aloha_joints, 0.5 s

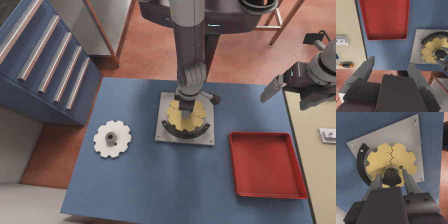R joints -34 44 27 89 0 21 123, 390 39 948, 0 0 -100, -100 -3 0, 58. L joints 20 15 21 112 0 32 -20, 380 304 1105, 0 0 -100, 0 -100 0, 94. Torso joints 855. Base. Camera 649 60 1498, -37 -15 -92, -25 97 -6
[0.344, 0.270, 0.361, 1.948, -0.001, 0.563, -0.343, 1.00, -0.602, 0.767, 0.466, 1.549, 0.004, 0.359, 2.142, 0.61, 0.855, 0.000, 0.000, 0.000]

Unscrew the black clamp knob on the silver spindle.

[0.344, 0.268, 0.361, 1.950, -0.001, 0.562, -0.343, 1.00, -0.603, 0.764, 0.471, 1.545, 0.000, 0.363, 1.396, 0.38, 0.855, 0.000, 0.000, 0.000]
